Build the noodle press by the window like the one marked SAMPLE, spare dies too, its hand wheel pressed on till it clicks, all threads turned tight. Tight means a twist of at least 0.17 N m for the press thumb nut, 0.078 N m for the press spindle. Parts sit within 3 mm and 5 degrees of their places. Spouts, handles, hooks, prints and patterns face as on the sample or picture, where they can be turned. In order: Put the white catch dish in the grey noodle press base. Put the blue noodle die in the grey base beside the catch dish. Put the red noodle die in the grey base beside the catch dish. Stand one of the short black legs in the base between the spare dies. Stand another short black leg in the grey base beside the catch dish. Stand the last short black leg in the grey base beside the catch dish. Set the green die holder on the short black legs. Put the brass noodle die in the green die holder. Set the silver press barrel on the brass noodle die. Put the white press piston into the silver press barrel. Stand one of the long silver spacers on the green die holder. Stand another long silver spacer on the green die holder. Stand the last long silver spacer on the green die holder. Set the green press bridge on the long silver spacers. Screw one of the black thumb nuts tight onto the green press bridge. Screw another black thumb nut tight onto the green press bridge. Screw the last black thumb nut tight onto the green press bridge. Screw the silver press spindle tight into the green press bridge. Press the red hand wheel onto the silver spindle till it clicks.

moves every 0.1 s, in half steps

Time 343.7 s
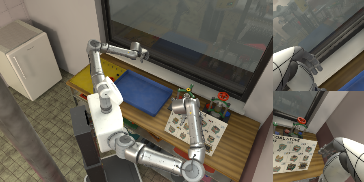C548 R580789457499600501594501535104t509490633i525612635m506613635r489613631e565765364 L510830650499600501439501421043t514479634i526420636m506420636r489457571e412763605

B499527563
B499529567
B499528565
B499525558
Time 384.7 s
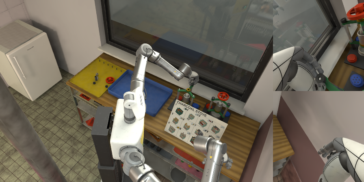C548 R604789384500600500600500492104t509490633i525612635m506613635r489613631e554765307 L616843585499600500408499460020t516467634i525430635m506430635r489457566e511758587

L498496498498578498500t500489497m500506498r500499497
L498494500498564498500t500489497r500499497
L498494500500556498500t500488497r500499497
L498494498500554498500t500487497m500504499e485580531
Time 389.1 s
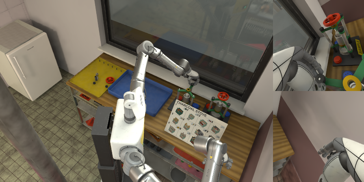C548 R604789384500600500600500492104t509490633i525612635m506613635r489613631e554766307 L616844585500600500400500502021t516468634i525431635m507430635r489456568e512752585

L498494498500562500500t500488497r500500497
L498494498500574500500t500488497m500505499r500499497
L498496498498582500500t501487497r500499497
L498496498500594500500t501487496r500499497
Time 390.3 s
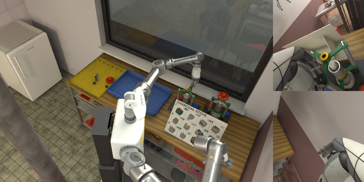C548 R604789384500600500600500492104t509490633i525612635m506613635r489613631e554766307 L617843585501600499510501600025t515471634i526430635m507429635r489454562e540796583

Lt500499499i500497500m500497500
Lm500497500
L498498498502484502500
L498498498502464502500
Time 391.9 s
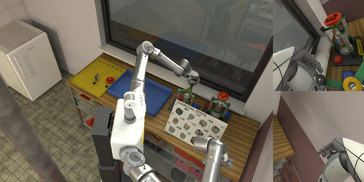C548 R604789384500600500600500492104t509490633i525612635m506613635r489613631e555766307 L616843585498600500401498489030t515472634i526426635m507426635r489457569e512753585

L496496496500430496500
L496496498500418496500r500500501
L496496500500404498500
L496498500500398500500
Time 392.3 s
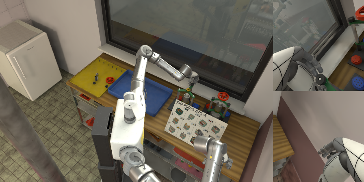C548 R604789384500600500600500492104t509490633i525612635m506613635r489613631e554766307 L616843585501600500424500435030t515472633i526426635m507426635r489457571e511770590

L498498496500400500500m500501500
L499498494500418502500t500497500i500504500m500505500
L497498492502440502500t501494501i500508500m500508500
L497498494502468502500t501491501i500509500m500504500
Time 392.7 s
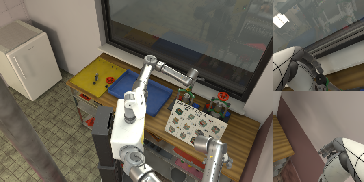C548 R604789384500600500600500492104t509490633i525612635m506613635r489613631e554766307 L616843585501600500474500403024t515470634i526429635m507429635r489457571e523791589

L496498496500488502500t500497500i500499500m500499500
Lt500495498i499503499m500505498
Lt501483494i498510497m499512496r500500497
Lt503472489i497517495m499518493
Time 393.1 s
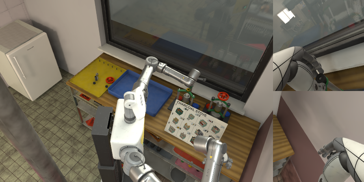C548 R604789384500600500600500492104t509490633i525612635m506613635r489613631e554766307 L616843584501600500479500402021t516467634i526430635m507430635r489456570e525793589

L496498498t503470488i497517494m499518493r500500497
L496498498500512502500t503469488i497518494r500500497e496488502
L496498498500534500500t503470488m500517493r500500497
L496498498500550500500t503469488r500500497
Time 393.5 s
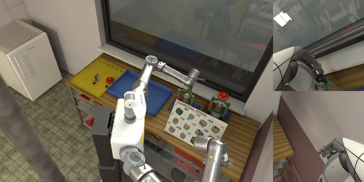C548 R604789384500600500600500492104t509490633i525612635m506613635r489613631e554765307 L616843585500600500469500405019t516466634i526431635m506432635r489456566e523789590

L496498500500556500500t503469487r500499497
L496498500500558500500t503470488r500499497
L496498498500558500500t503469487r500499497
L498498498500550498500t502470487r500499498e472436497
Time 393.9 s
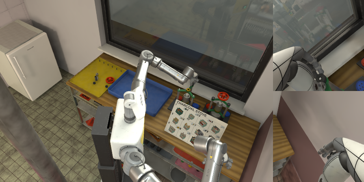C548 R604789384500600500600500492104t509490633i525612635m506613635r489613631e554765307 L616843585499600501434500425018t516466634i526431635m506432635r489455562e514777591

L498498498498534498500t502470487r500499498
L498496498498524500500t502470487r500498499
L498498498500520500500t502470488
L498498498500520500500t502470488
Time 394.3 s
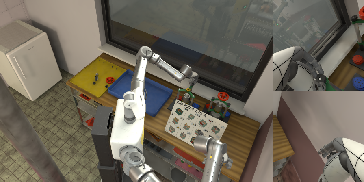C548 R604789384500600500600500492104t509490633i525612635m506613635r489613631e554766307 L616843585500600500420500440018t516466634i526432635m506432635r489453560e511768590

L498496498498520500500t502469487m500515493
L498498498498528500500t502469487
L498498496500542498500t502469487
L496496496500544498500t502469487
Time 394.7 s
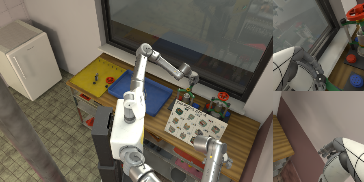C548 R604789384500600500600500492104t509490633i525612635m506613635r489613631e554766307 L616843585500600500409500458018t516467634i526432635m506432635r489453560e511758587

L496496496500534500500t502469487
L498498496500524500500t502469487
L498496496500520500500t502469487
L496496498500520500500t502469487
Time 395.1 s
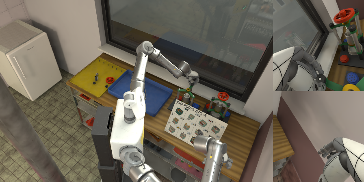C548 R604789384500600500600500492104t509490633i525612635m506613635r489613631e554766307 L616843585500600500403500477018t516467634i525432635m506433635r489453560e512753585

L496498498500498500500t501469487
Lt501469487m500514494
Lt501469487
Lt501468487
Lt501468487
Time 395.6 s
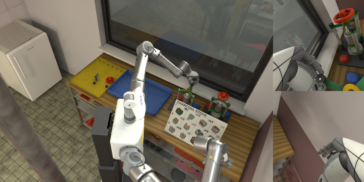C548 R604789384500600500600500492104t509490633i525612635m506613635r489613631e554766307 L616843585500600500403500476018t516467634i526432635m506433635r489453560e512753585

L496496496500502500500t501468487
L496498496500514500500t501468487
L496498498500528500500t501468487
L496496498500524500500t501469487
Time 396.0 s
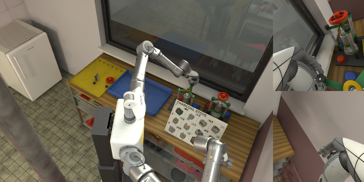C548 R604789384500600500600500492104t509490633i525612635m506613635r489613631e554766307 L616843585500600500401500487018t516467634i525432635m506433635r489453560e512752585

Lt501469487
Lt501469487
Lt501468487
L496496498500500500500t501468487
Lt501469487
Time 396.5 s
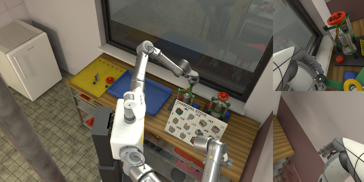C548 R604789384500600500600500492104t509490633i525612635m506613635r489613631e554766307 L616843585499600500401499488018t516467634i525432635m506433635r489453560e512752585

Lt500469487
Lt500468487
Lt500471489i498515495m500512495
Lt500487496i499507498m500505498
L496496496502504500500t500501500i499500500m500501500
Li500499500m500499500
hold
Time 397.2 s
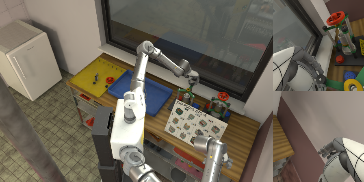C548 R604789384500600500600500492104t509490633i525612635m506613635r489613631e554766307 L617843585499600500401499490022t515470634i525431635m506432635r489453560e512752585

L494496497500502498500t500499500i500499500m500499500
Lt500501500i500498500m500498500
Lt499504500i500495500m500494500r500501502
Lt499505500i500495500m501492500r500502505
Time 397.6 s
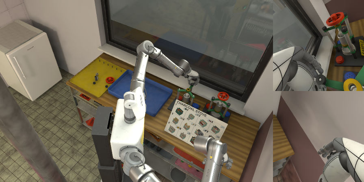C548 R604789384500600500600500492104t509490633i525612635m506613635r489613631e554766307 L616843585500600500400500491029t515472634i526427635m506428635r489454562e512751584

Lm501495500r500501506
L494498497t500501500r500501506
Lr500501505
L494496497r500502504
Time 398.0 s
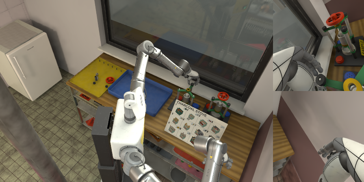C548 R604789384500600500600500492104t509490633i525612635m506613635r489613631e554766307 L616843585500600500400500491034t514475634i525425636m507424635r489456569e512751584

L494482499500496500500
L492464501500492500500
L470460515500482500500r500500501
L440470538500474500500i500499500
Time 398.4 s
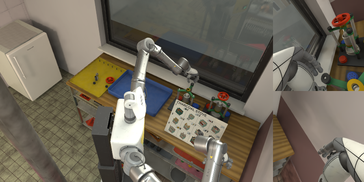C548 R604789384500600500600500492104t509490633i525612635m506613635r489613631e554766307 L613837588500600500402500481034t514474634i525425636m507424635r489457571e513742580

L418484553500468500500t499504500i500495500m500496500
L411498561500462500500
L415508559500460502500
L419510556500462502500t500502500
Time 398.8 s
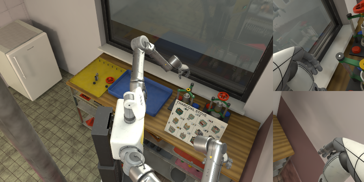C548 R604789384500600500600500492104t509490633i525612635m506613635r489613631e554766307 L596837600500600500410500456042t514478634i525420636m507420635r489457571e503735577

L424508552500462502500m500499500
L426504548500462500500
L426504548500460500500
L428504548500460502500
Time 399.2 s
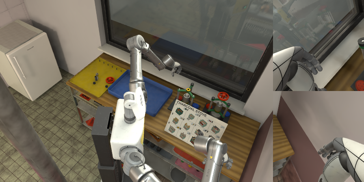C548 R604789384500600500600500492104t509490633i525612635m506613635r489613631e554766307 L581838611501600500426500432043t514479634i525420636m507419635r489457571e495733576

L430504549500462502500
L432504547502462502500
L432504547502462502500
L432506547502462502500
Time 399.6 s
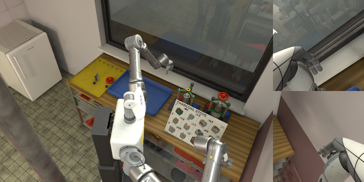C548 R604789384500600500600500492104t509490633i525612635m506613635r489613631e554766307 L567840622500600499448499415043t514479634i525420636m507419635r489457571e492731574

L432510547500462500500
L432520547500462500500
L437536543502462500500
L444554538502462502500
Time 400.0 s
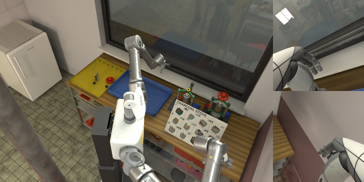C548 R604789384500600500600500492104t509490633i525612635m506613635r489613631e554766307 L554846632500600500474500403043t514479634i525420636m507419635r489457571e491732575

L457572529500462502500
L470588519500462500500
L483596508502464500500
L492600501502466500500
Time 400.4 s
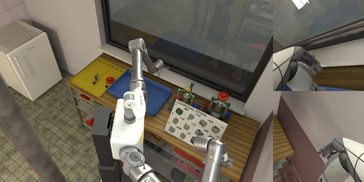C548 R604789384500600500600500492104t509490633i525612635m506613635r489613631e554766307 L548865636500600499501499400043t514479634i525420636m507419635r489457571e497743582

L496582498502474500500
L498558496500482502500
L498530496
L498510498502498500500
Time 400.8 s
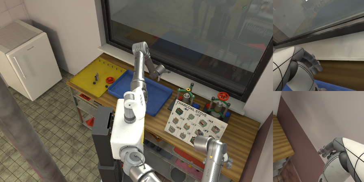C548 R604789384500600500600500492104t509490633i525612635m506613635r489613631e554766307 L548876636499600499512499401043t514479634i525420636m507419635r489457571e503754587

hold
hold
hold
hold
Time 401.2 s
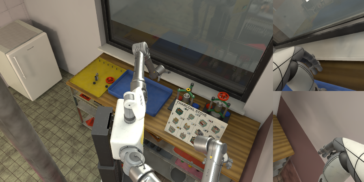C548 R604789384500600500600500492104t509490633i525612635m506613635r489613631e554766307 L548876636500600500512500401043t514479634i525420636m507419635r489457571e504754587

hold
L500498498
hold
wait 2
B500501504
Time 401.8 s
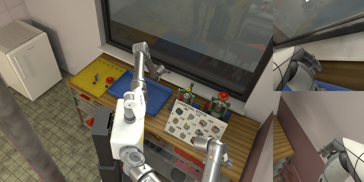C548 R604789384500600500600500492104t509490633i525612635m506613635r489613631e554766307 L548876636500600500512500401043t514479634i525420636m507419635r489457571e504754587

B499502514
B497503526
B495505538
B494507549
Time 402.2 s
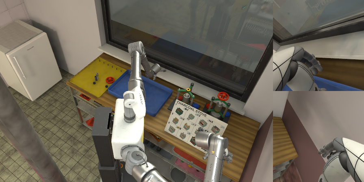C548 R607789394500600500600500499104t509490633i525612635m506613635r489613631e562766314 L534876642499600500519500402043t514479634i525420636m507419635r489457571e492754590

B493508559
B492509568
B491509574
B491510577
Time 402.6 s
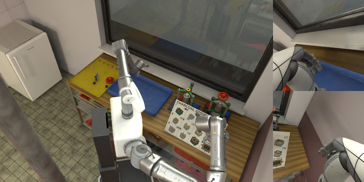C548 R609789425500600500598500518104t509490633i525612635m506613635r489613631e582766337 L491876653499600500537500407043t514479634i525420636m507419635r489457571e460754594

B491510579
B491510579
B491510577
B491509571
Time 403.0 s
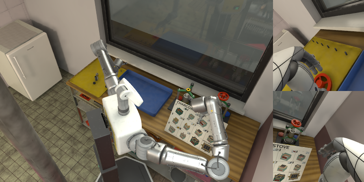C548 R605789460500600500592500540104t509490633i525612635m506613635r489613631e598766368 L437876656500600500557500418043t514479634i525420636m507419635r489457571e421754591

B492508565
B493507557
B495506547
B496505535
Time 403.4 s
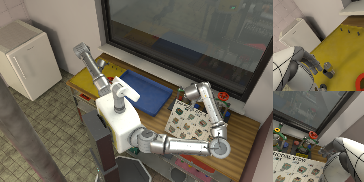C548 R597789485500600500583500555104t509490633i525612635m506613635r489613631e606766393 L398876649500600500570500429043t514479634i525420636m507419635r489457571e393754583

B498503523
hold
hold
hold
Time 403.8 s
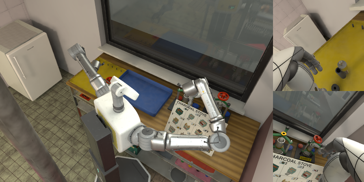C548 R595789491500600500581500559104t509490633i525612635m506613635r489613631e607766400 L389876647500600500573500432043t514479634i525420636m507419635r489457571e387754580

hold
hold
hold
hold
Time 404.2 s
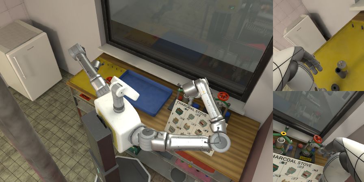C548 R594789491500600500581500558104t509490633i525612635m506613635r489613631e607766400 L389876647500600500573500432043t514479634i525420636m507419635r489457571e387754580

hold
hold
L500518498
L498542498
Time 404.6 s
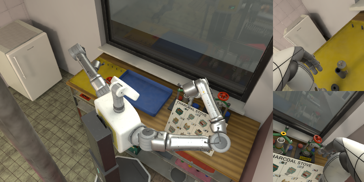C548 R595789490500600500581500558104t509490633i525612635m506613635r489613631e607766400 L390877647500600500573500432043t514479634i525420636m507419635r489457571e387755581

L496568500
L496578500
L498570500
L498548498502500500500
